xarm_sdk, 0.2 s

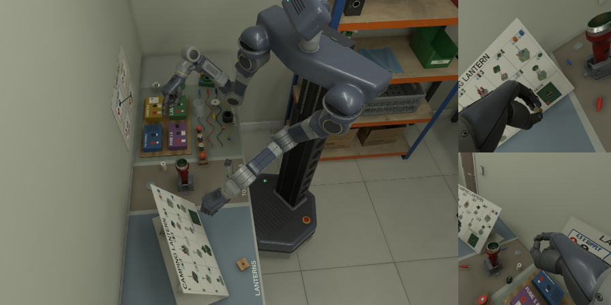R 386 -355 301, 21 35 -91, 98 -8 19, 0, tips 33 78 95, 29 110 122, 6 40 64, -10 37 59, -22 37 55. L 512 46 134, 3 -1 -100, -92 39 -3, 8, tips 16 -35 125, 24 -57 125, 6 -59 126, -10 -42 59, -22 -40 54. Base. Camera 871 578 1379, -38 -45 -81, -77 64 0
right.set_servo_cartesian([386.0, -355.3, 301.1, 168.1, -21.0, 89.9])
right.set_gripper_position(0)
right.move_thumb(32.7, 78.4, 94.8)
right.move_index(28.5, 109.9, 121.6)
right.move_middle(5.5, 40.1, 63.8)
right.move_ring(-9.8, 37.4, 58.6)
right.move_little(-21.7, 37.2, 54.8)
left.set_servo_cartesian([512.4, 46.4, 134.1, -178.0, 0.0, -113.2])
left.set_gripper_position(73)
left.move_thumb(16.0, -35.0, 124.7)
left.move_index(24.0, -57.5, 125.4)
left.move_middle(5.7, -58.9, 125.6)
left.move_ring(-9.7, -42.1, 59.0)
left.move_little(-21.8, -40.2, 53.6)
base.move(0.0, 0.0, 0.0)

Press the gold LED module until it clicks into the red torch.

right.set_servo_cartesian([396.5, -333.1, 273.2, 169.0, -19.4, 97.3])
right.move_thumb(33.5, 77.7, 95.7)
right.move_middle(5.5, 40.1, 63.7)
right.move_ring(-9.8, 37.6, 59.3)
right.move_little(-21.4, 37.2, 54.7)
left.set_servo_cartesian([507.5, -2.3, 151.0, -178.0, 0.0, -115.6])
left.set_gripper_position(0)
left.move_thumb(16.1, -41.1, 123.1)
left.move_index(22.9, -55.5, 124.8)
left.move_middle(6.5, -55.6, 124.7)
left.move_ring(-9.8, -42.2, 58.8)
left.move_little(-21.6, -40.2, 53.6)
base.move(-0.1, 0.3, 0.0)
